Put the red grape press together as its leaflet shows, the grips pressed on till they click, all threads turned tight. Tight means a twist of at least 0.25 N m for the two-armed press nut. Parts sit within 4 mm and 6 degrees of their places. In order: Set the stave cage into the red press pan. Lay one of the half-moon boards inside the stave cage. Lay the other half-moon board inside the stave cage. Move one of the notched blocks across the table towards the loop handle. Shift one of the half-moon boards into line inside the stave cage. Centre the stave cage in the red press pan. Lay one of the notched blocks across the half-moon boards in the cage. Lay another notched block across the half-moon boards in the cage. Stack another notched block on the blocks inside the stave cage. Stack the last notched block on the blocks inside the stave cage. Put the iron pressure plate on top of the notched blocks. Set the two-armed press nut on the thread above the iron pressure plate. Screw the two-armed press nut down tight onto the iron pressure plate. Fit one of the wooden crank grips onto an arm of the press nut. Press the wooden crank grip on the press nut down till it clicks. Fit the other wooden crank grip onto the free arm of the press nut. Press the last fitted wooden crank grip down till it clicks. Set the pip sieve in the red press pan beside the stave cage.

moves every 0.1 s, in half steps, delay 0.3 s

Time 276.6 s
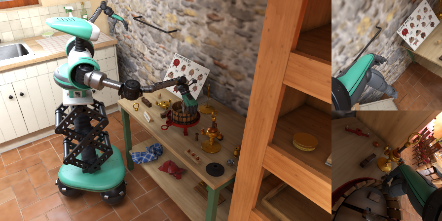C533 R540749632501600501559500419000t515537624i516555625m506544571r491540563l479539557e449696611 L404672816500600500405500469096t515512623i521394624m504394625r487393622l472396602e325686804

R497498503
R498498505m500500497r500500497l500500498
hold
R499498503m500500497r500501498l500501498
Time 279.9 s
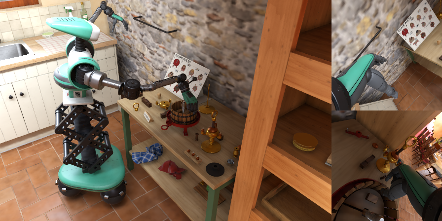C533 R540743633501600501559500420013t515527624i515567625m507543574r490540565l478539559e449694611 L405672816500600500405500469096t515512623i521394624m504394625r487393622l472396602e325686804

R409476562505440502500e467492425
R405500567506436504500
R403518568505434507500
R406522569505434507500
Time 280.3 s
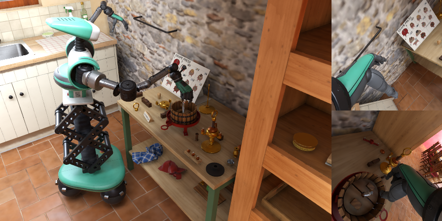C533 R528727641501600504580502440025t515519624i515575625m507544574r490540566l478539560e446690599 L404672816500600500405500469096t515512623i521394624m504394625r487393622l472396602e325686804

R408526571506434506500
R409526572506434506500
R412526575505434507500e489504487
R415526579503434508500e497504499
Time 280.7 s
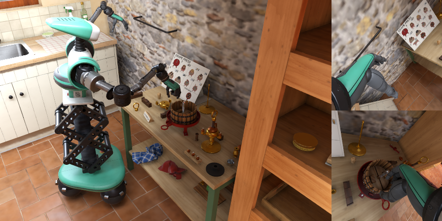C533 R508731656496600505599505484026t515518624i515575625m507544574r490540566l478539560e439691587 L404672816500600500405500469096t515512623i521394624m504394625r487393622l472396602e325686804

R419526582503434508500e506510511
R420528585503434508500e512518521
R423528589503436508500e521518535
R426524592500436506500
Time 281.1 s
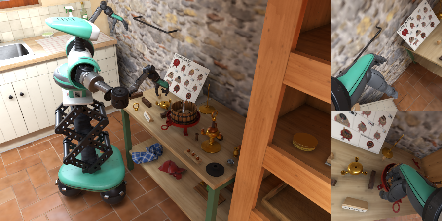C533 R489736672490599503594509532026t515518624i515575625m507544574r490540566l478539560e436692584 L404672816500600500405500469096t515512623i521394624m504394625r487393622l472396602e325686804

R431526594500436506500
R435526597500436506500
R437526598498436505500
R440524600498434505500
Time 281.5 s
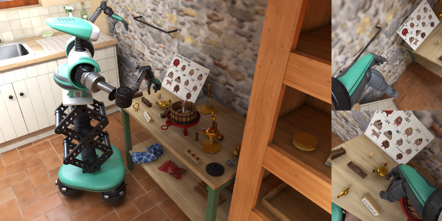C533 R473742691486599496568513572026t515518624i515575625m507544574r490540566l478539560e440696591 L404672816500600500405500469096t515512623i521394624m504394625r487393622l472396602e325686804

R442522601499436504500
R445524602499436503500e516510611
R445524602497436503500
R445524602497438503500
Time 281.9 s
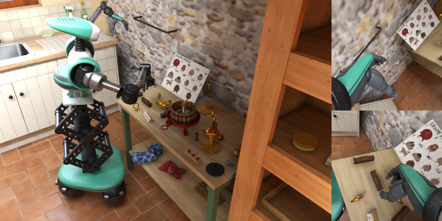C533 R460747712485598487526517595026t515518624i515575625m507544574r490540566l478539560e447701609 L404672816500600500405500469096t515512623i521394624m504394625r487393622l472396602e325686804

R444528605498446501500
R445532598498456501500
R462540566500472500500
R482546534502488499500
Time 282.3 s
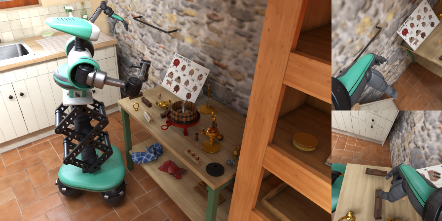C533 R448753734491597478480520596026t515518624i515575625m507544574r490540566l478539560e448704635 L404672816500600500405500469096t515512623i521394624m504394625r487393622l472396602e325686804

R495532510
hold
R502500499499500498500
R500500500
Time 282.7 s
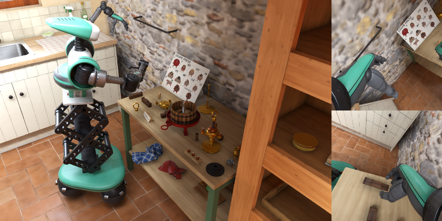C533 R441762747495597476463521591027t515518624i515575625m507544574r490540566l478539560e442707654 L404672816500600500405500469096t515512623i521394624m504394625r487393622l472396602e325686804

R500500500500500500500
hold
hold
hold
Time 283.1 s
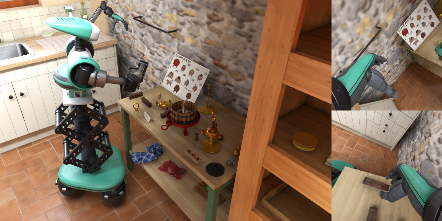C533 R441762747495597476463521591027t515518624i515575625m507544574r490540566l478539560e442707655 L404672816500600500405500469096t515512623i521394624m504394625r487393622l472396602e325686804

hold
hold
R497522499
R497544499e494512502
R497558499500502500500
